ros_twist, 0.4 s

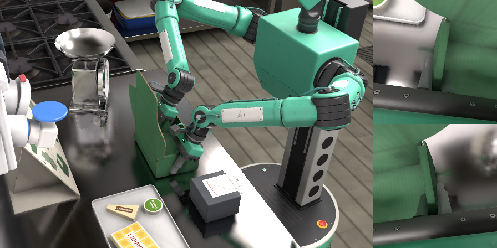R 662 -55 29, 49 -8 -87, -17 -99 0, 9. L 697 153 29, 49 -8 -87, -17 -99 0, 9. Base. Camera 1345 1169 1115, -45 -66 -60, -85 53 5

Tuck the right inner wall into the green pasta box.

right_twist: {linear: {x: -0.015, y: 0.001, z: 0.044}, angular: {x: 0.00, y: -0.01, z: 0.01}}
right_gripper: {position: 0.036}
left_twist: {linear: {x: -0.014, y: 0.002, z: 0.044}, angular: {x: 0.00, y: 0.01, z: 0.00}}
left_gripper: {position: 0.035}
cmd_vel: {linear: {x: 0.000, y: 0.000}, angular: {z: 0.000}}
